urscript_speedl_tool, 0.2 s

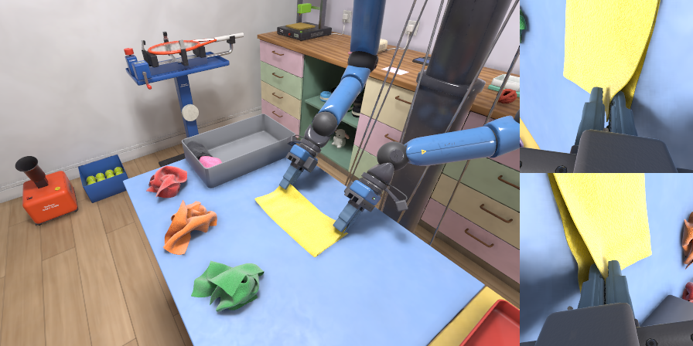R 63 583 681, -55 71 -44, -56 -71 -44, 6. L 198 582 508, -58 71 -40, 58 70 41, 10. Base. Camera 607, -2 62 79, 100 3 0

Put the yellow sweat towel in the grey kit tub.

speedl(in_tool([-0.001, -0.002, -0.004, 0.00, 0.00, 0.00]), a=5) # right
rq_move(228) # right
speedl(in_tool([0.000, -0.001, -0.001, 0.00, 0.00, 0.00]), a=5) # left
rq_move(223) # left
set_base([0.000, 0.000, 0.00])
